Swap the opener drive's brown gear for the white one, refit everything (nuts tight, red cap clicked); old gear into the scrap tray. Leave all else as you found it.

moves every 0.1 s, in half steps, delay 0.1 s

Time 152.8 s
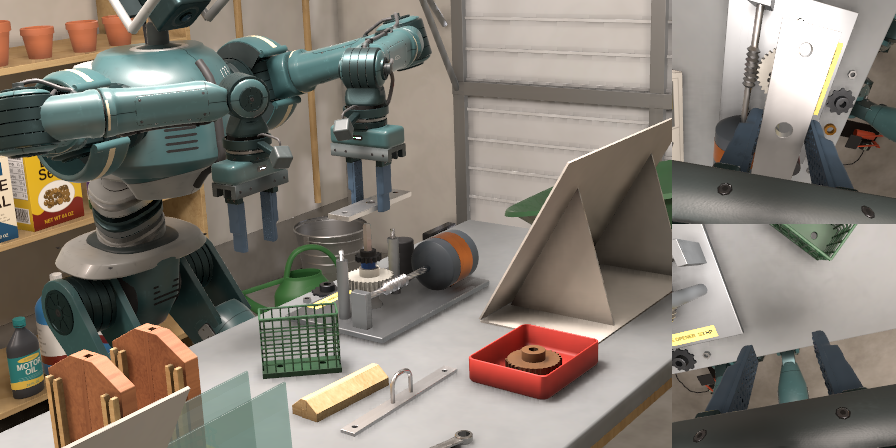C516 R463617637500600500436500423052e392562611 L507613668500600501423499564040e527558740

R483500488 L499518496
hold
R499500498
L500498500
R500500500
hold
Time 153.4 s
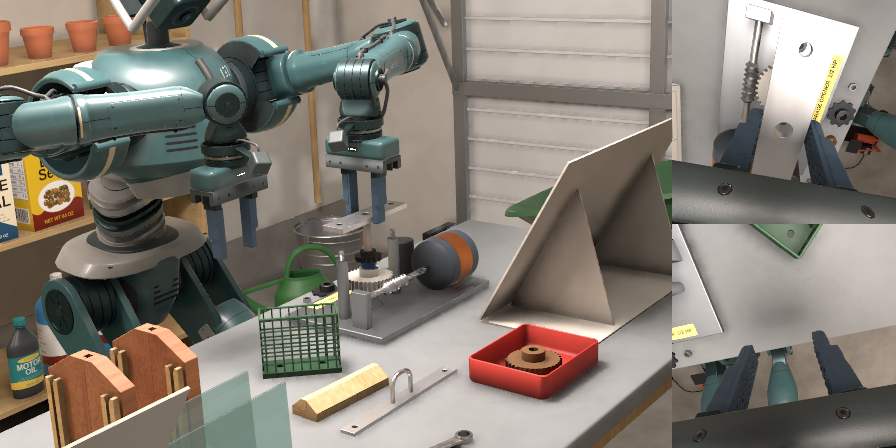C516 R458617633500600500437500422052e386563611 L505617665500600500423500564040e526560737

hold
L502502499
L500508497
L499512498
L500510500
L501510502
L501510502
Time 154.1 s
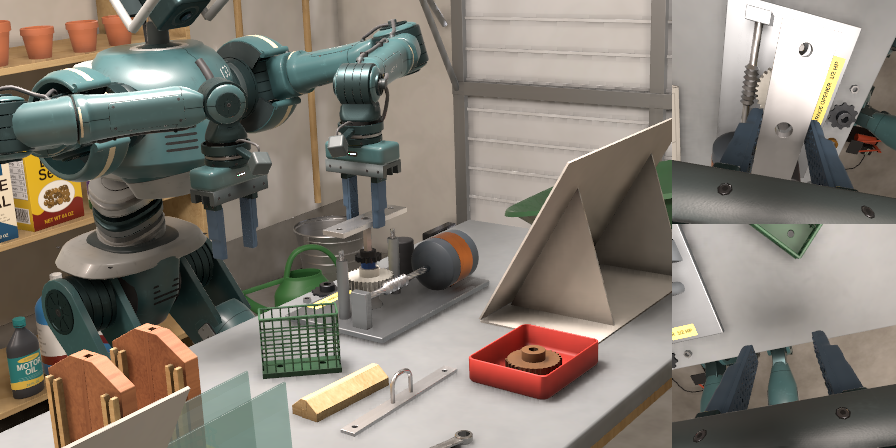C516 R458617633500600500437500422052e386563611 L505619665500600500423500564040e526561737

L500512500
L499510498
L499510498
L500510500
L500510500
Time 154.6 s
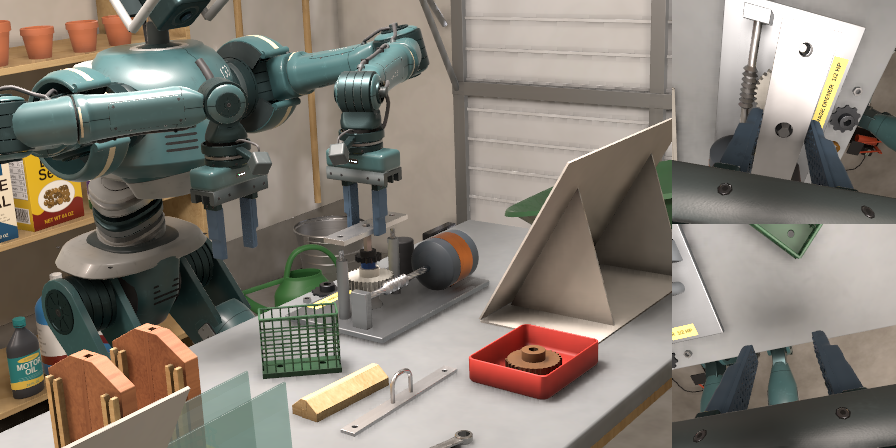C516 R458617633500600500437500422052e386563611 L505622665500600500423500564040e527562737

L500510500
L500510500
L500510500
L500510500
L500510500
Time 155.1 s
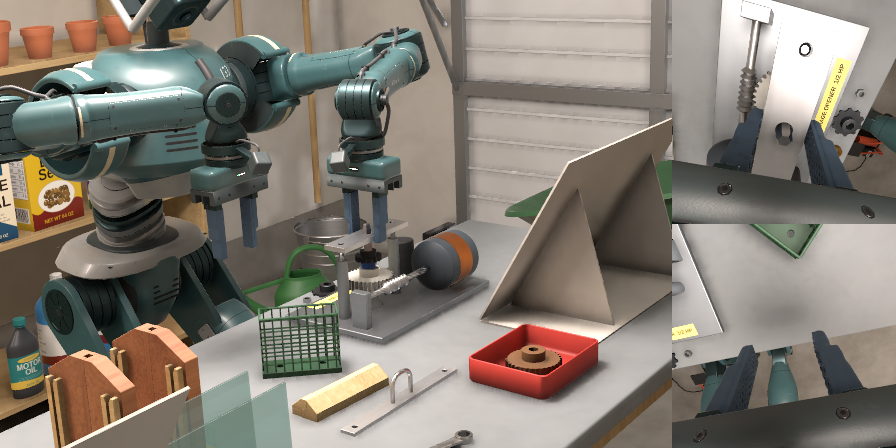C516 R458617633500600500437500422052e386563611 L505625665500600500423500564040e527564737

L498510501
L498510501
L500510500
L502510499
L500510500
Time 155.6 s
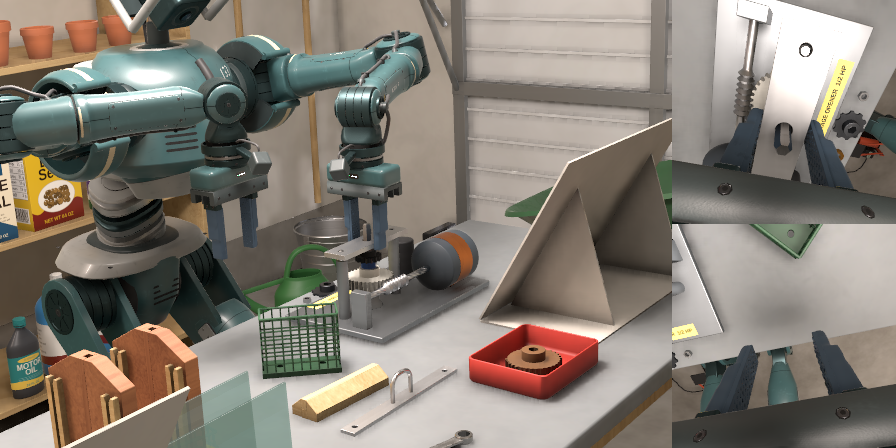C516 R458617633500600500437500422052e386563611 L505627665500600500423500564040e527565736

L500510500
L501506502
hold
hold
L500500500
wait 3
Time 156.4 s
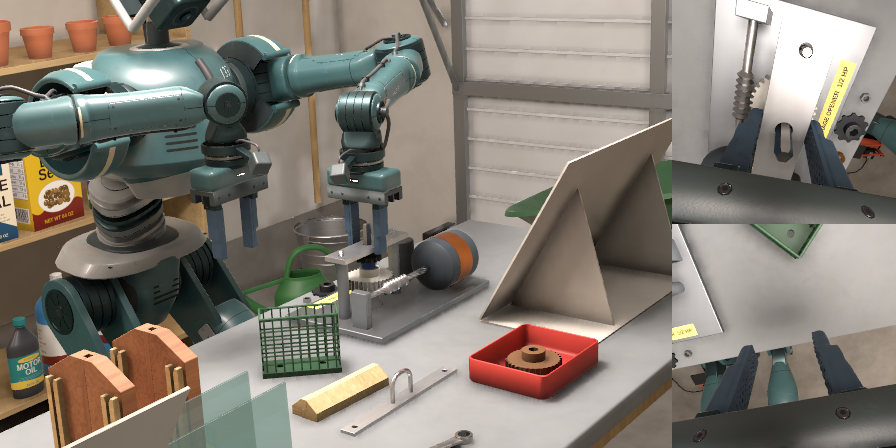C516 R458617633500600500437500422052e386563611 L505629665500600500423500564040e527566736

L500500500500500500515
hold
hold
hold
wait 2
L500484500
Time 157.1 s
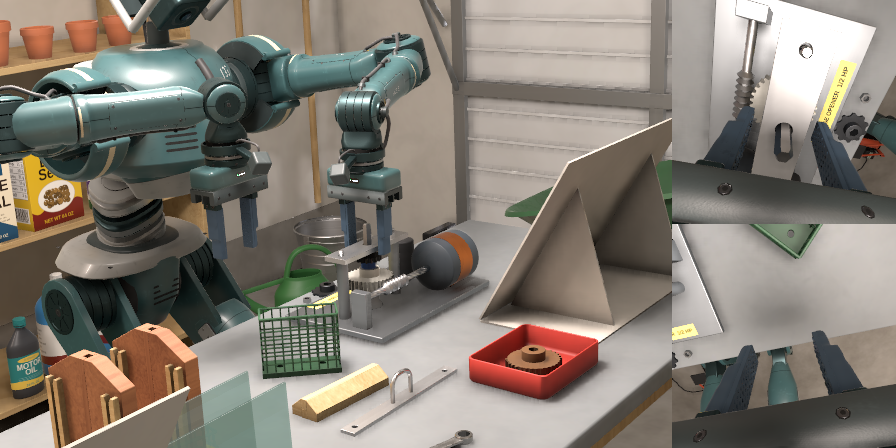C516 R458617633500600500437500422052e386563611 L505629665500600500423500564055e527566736

L503464500
L503444500
L500434500
L499440498
L499456498500496500500
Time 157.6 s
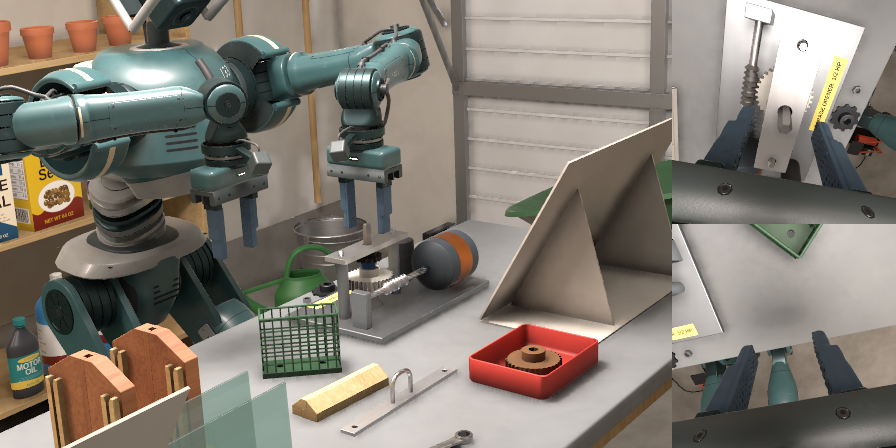C516 R458617633500600500437500422052e386563611 L506618665500600500423500564055e527562737

L500478500500464500500e496482501
L500492500500432500500e495478504
L500500500500414500500
L500500500500412500500
L500500500499412498500
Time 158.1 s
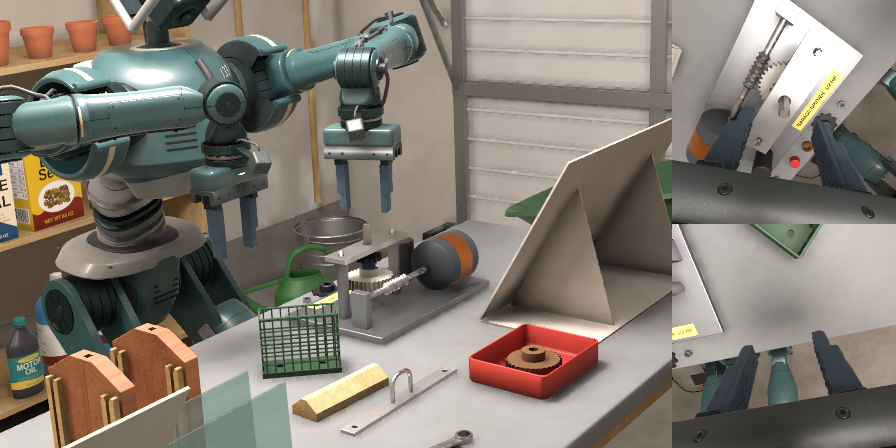C516 R458617633500600500437500422052e386563611 L505613665500600500404500528055e525557737

L500500503499416498469
L502506516500438500500e505490516
L507514531498464501500e515492532
L513522548500472500500
L513526561500468500500
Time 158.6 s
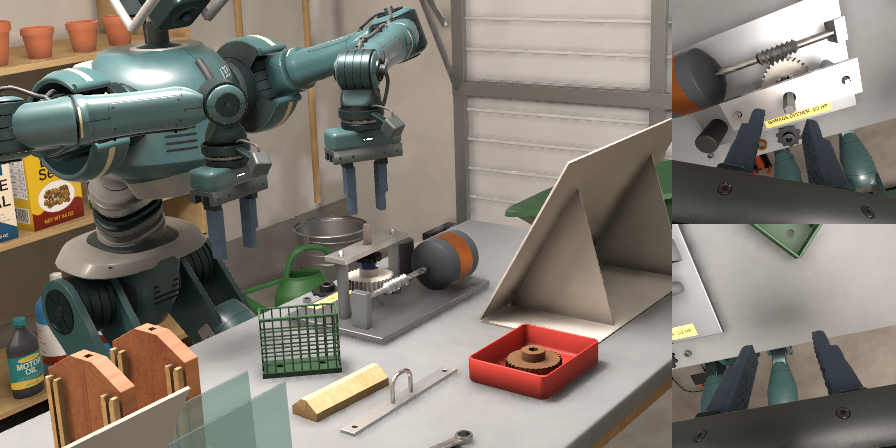C516 R458617633500600500437500422052e386563611 L506614668500600500406500467032e527555740

L514530568500464500500
L515530570500464500500
L515530570501464502500
L516530572501464502500e518502565
L515530570500462500500
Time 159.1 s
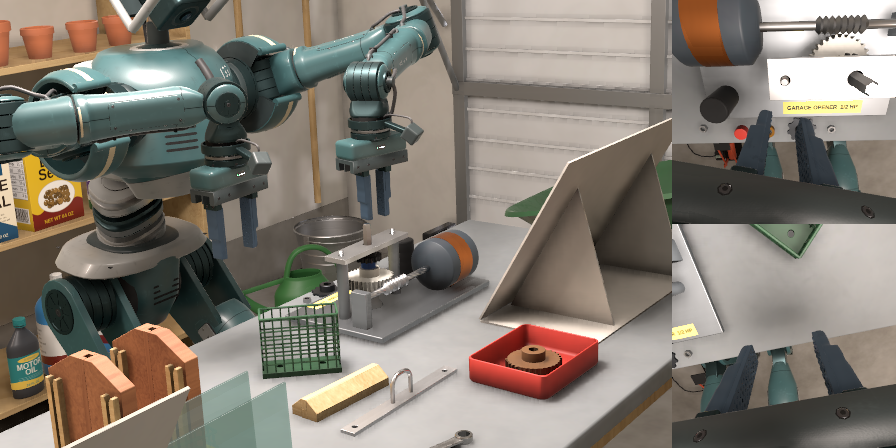C516 R458617633500600500437500422052e386563611 L510621685500600500421500439024e534556756

L515530570500462500500
L515530570500464500500
L516530572500464500500
L515530570500464500500
L515530570501464502500
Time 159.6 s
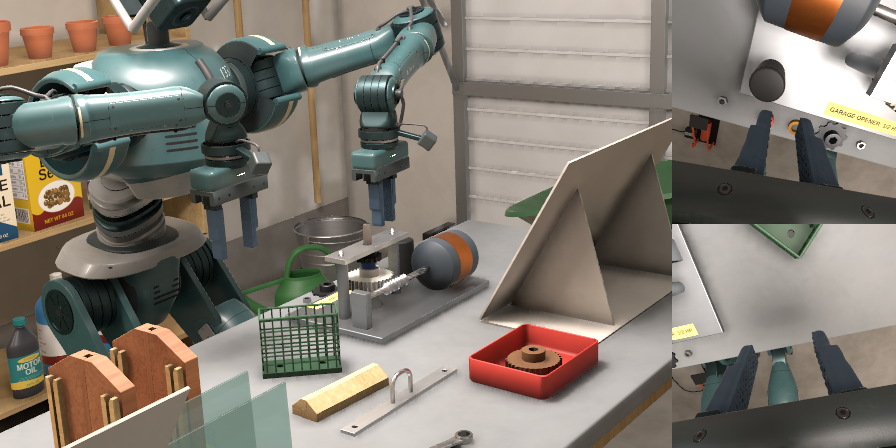C516 R458617633500600500437500422052e386563611 L514629704500600499446500416024e537559774

L513532571501462502500e497510567
L514536568502464499500e496514565
L512544557502472499500e497522554
L508556542500478500500e498528532
L505552522500488500500
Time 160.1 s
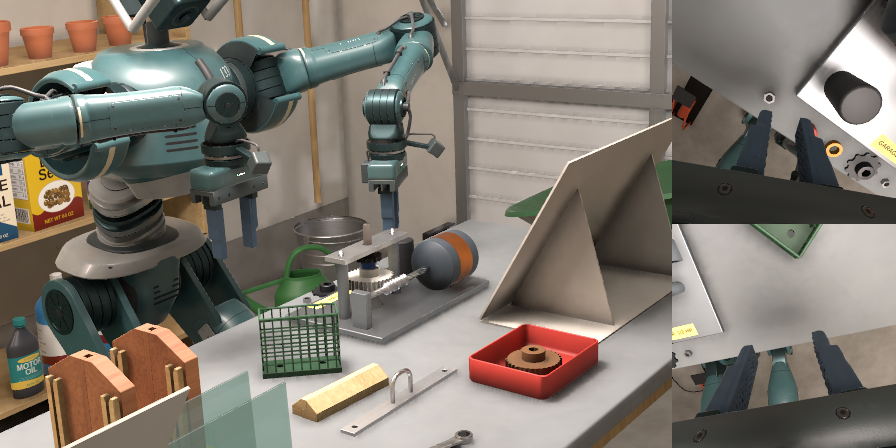C516 R458617633500600500437500422052e386563611 L518639722500600500475500403024e537563791

L502540509
L501522502
L503508500500500500500
L500500500
hold
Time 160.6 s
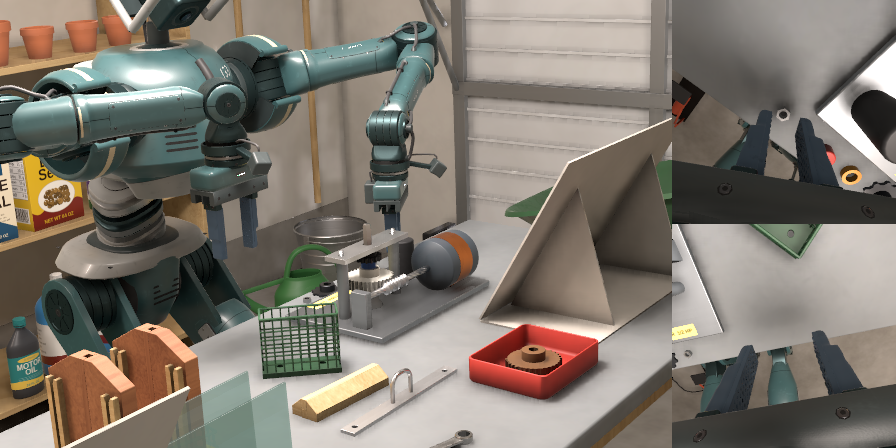C516 R458617633500600500437500422052e386563611 L518648724500600500480500402024e537567793

L500502500
L500512500
L500526500
L498530501500498500500
L498528501
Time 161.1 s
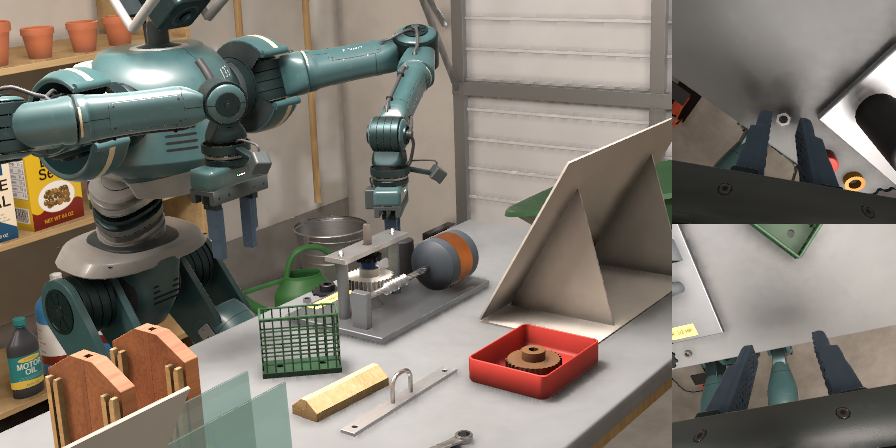C516 R458617633500600500437500422052e386563611 L518651724500600500480500402024e537568792

L498518501
hold
hold
L500500500500500500476
hold
hold
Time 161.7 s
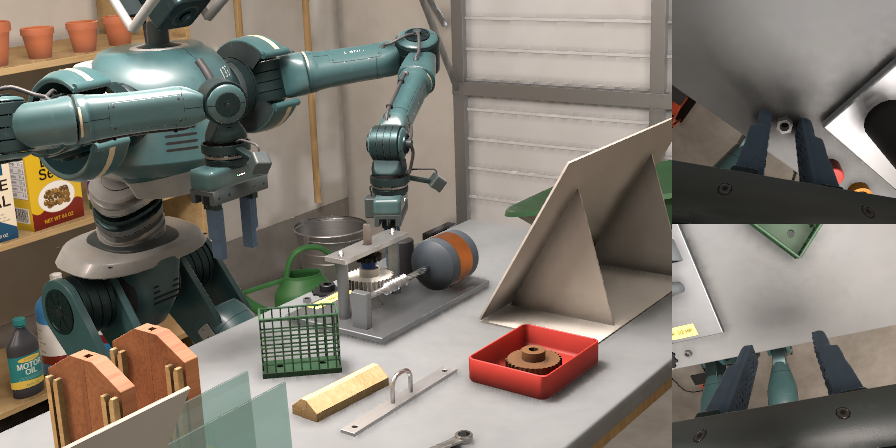C516 R458617633500600500437500422052e386563611 L518654725500600500481500402023e538570792

hold
hold
hold
L500480500
L499460498
L499442496
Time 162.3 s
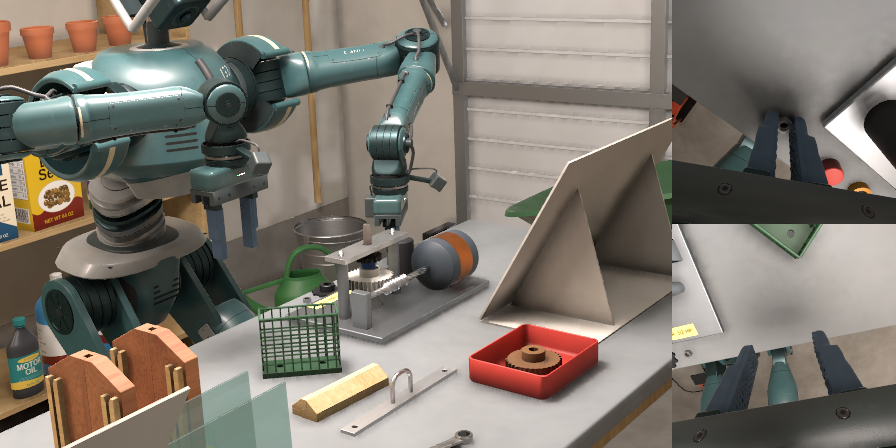C516 R458617633500600500437500422052e386563611 L518653725500600500481500402012e538570792

L500432490e494464502
L500430472500496500500e497460480
L497436448500494500500e501466453
L498448427501492502500
L497456413500492500500
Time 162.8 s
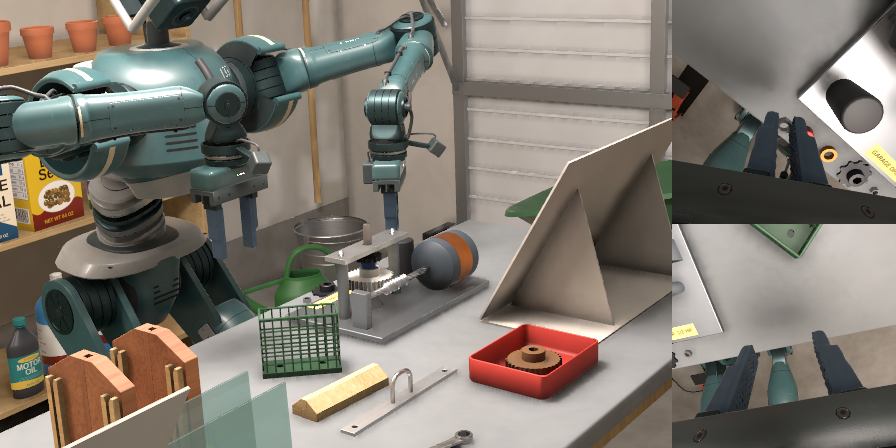C516 R458617633500600500437500422052e386563611 L518636719500600500483500401012e537562789

L496460406500492500500
L495460404500492500500
L496462406500490500500
L496462408499490498500e481480415
L495464414499492498500e478480425
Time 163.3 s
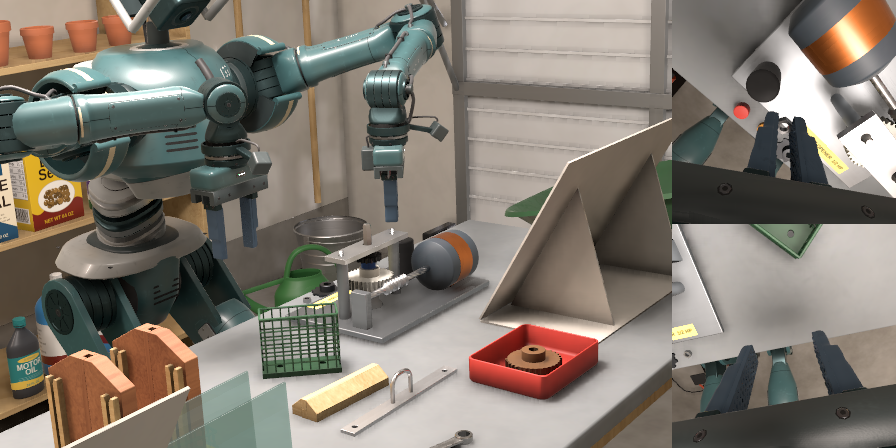C516 R458617633500600500437500422052e386563611 L517625695500600501491501400012e536556766

L497468426497494500500e479488435
L497480448498496501500
L499490470
L499498486499498498500
hold
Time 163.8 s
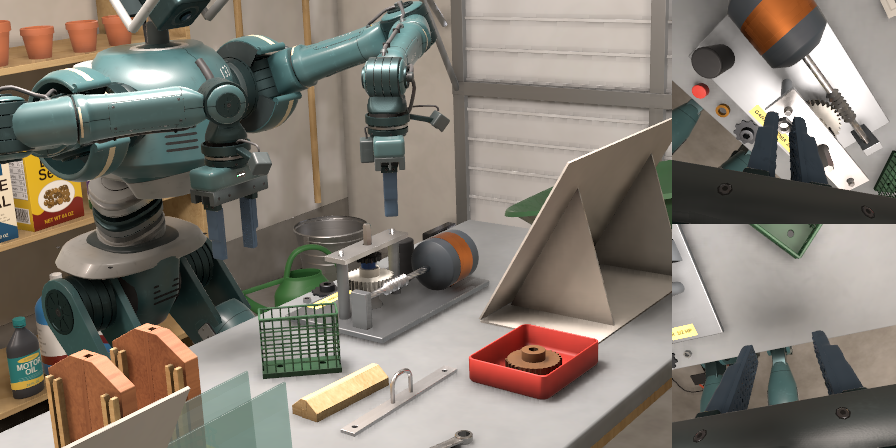C516 R458617633500600500437500422052e386563611 L516618678499600500496500400012e531554751

L500500500
hold
hold
hold
L501512502
L501524502501500502500
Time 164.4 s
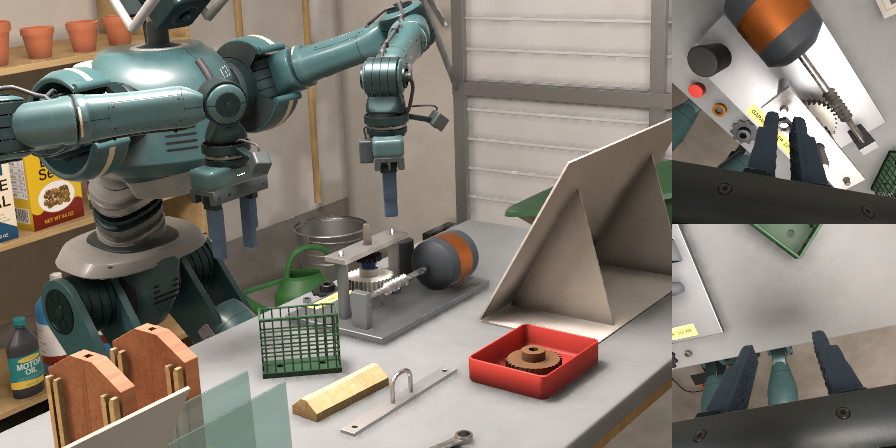C516 R458617633500600500437500422052e386563611 L516618677500600500497500400012e531554751

L500528500
L502522499
L500518500
L500514500
L500508500
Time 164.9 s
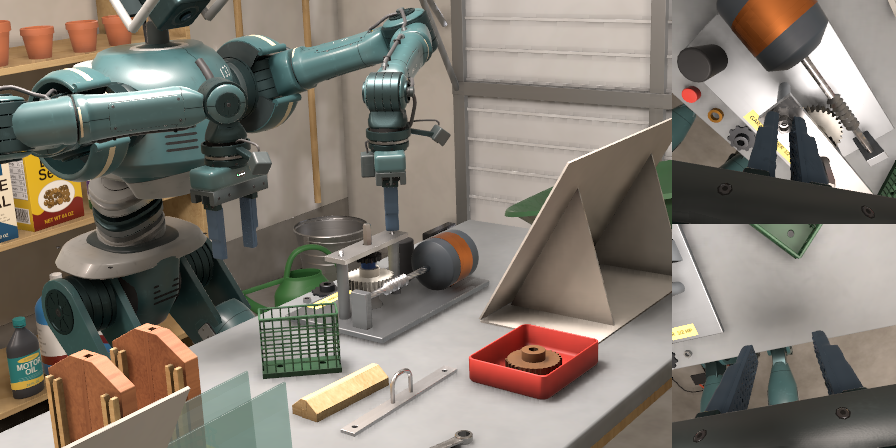C516 R458617633500600500437500422052e386563611 L516624678500600501497501400012e532557750

hold
hold
L500502500500546500500
L500502500500594500500e503508500
L500502500500614500500
L500502500501614502500
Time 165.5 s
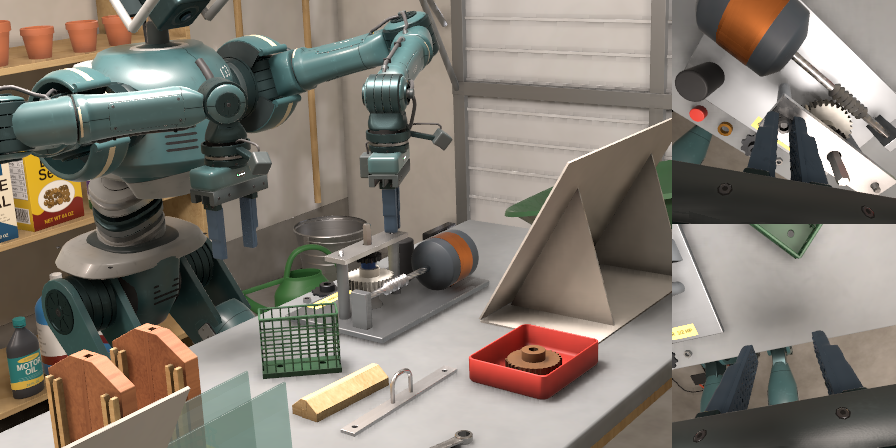C516 R458617633500600500437500422052e386563611 L516625678500600500465500406012e532558750

L500502500501614502500e504514502
L500502500501616502500
L500504500500616500500
L501504502501614502500e502510503
L501504502501614502500
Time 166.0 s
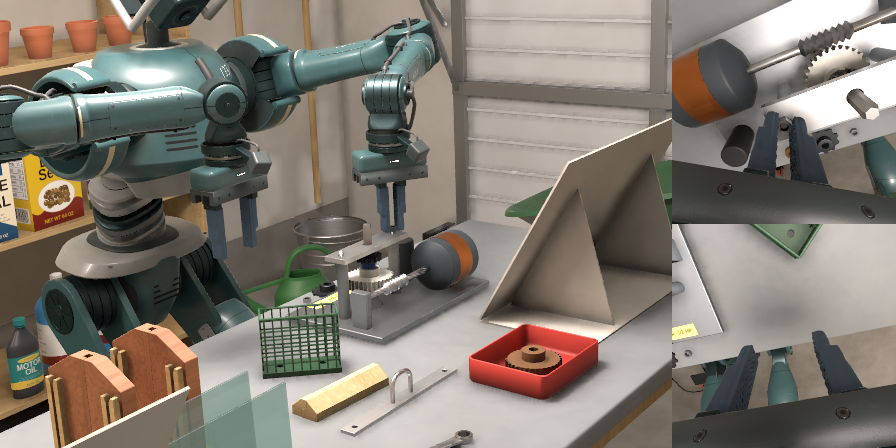C516 R458617633500600500437500422052e386563611 L516625678500600500401500483012e533562750

L501504502501616502500
L501504502500616500500e503512500
L501504502500614500500
L501504502501614502500
L501504502501616502500e500506497
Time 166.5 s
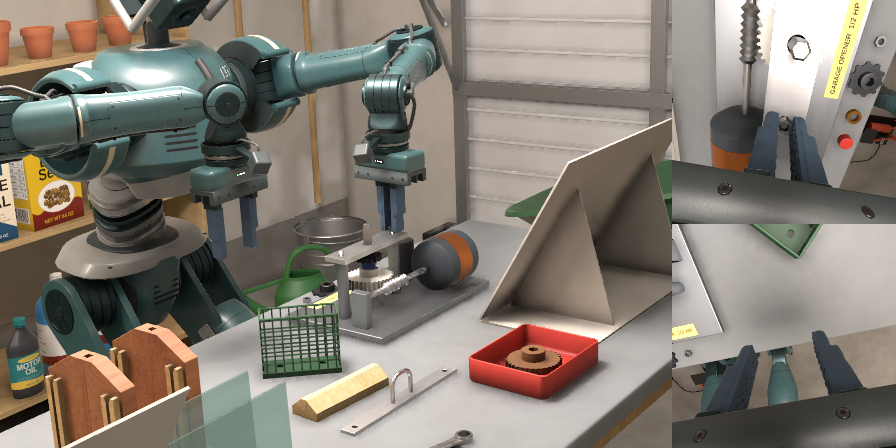C516 R458617633500600500437500422052e386563611 L516625678500600500436500577012e534564751

L501504502501616502500
L501504502500614500500
L501504502500614500500
L500504500500616500500e500508497
L500504500501616502500
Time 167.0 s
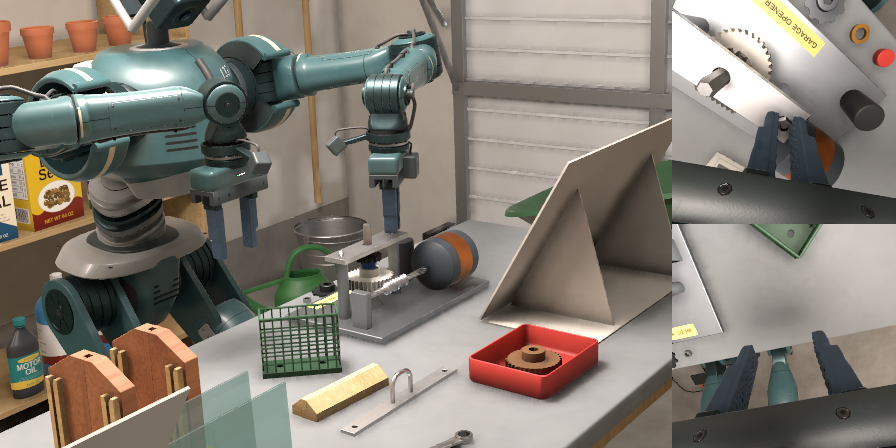C516 R458617633500600500437500422052e386563611 L516625678500600500534500594012e534567751

L500504500501606502510
L500504500500566500509
L500504500500516500500
L502498499500456500500e499492498
L500498500500412500500
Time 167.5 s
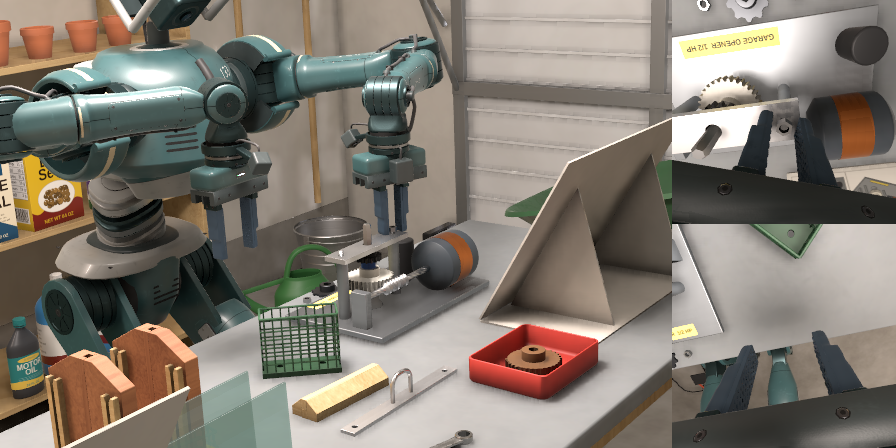C516 R458617633500600500437500422052e386563611 L516626678500600500587500550022e534569751

L500498500499390498500e498486501
L500500500500386500500
L500498500500386500500
L500498500502388499500e498490497
L500500500502388499500
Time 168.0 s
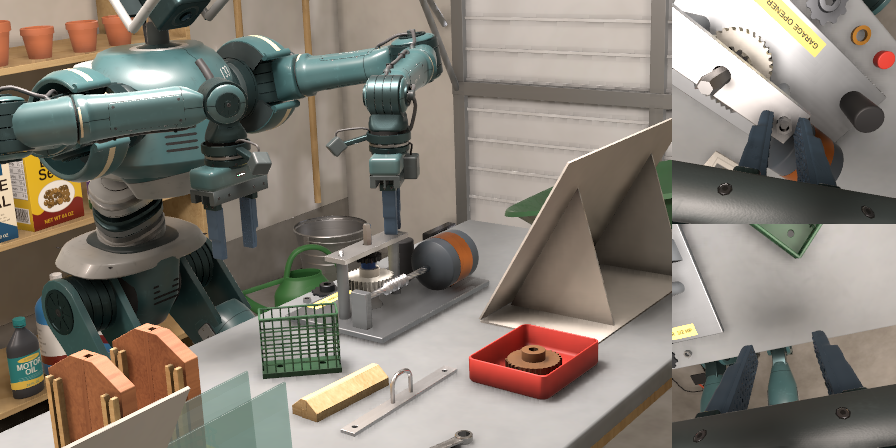C516 R458617633500600500437500422052e386563611 L516625678499600500512500599021e534567751

L500500500499386498500
L500500500499386498500e498488501
L500498500500394500479
L500498500500432500500
L500502500500478500500
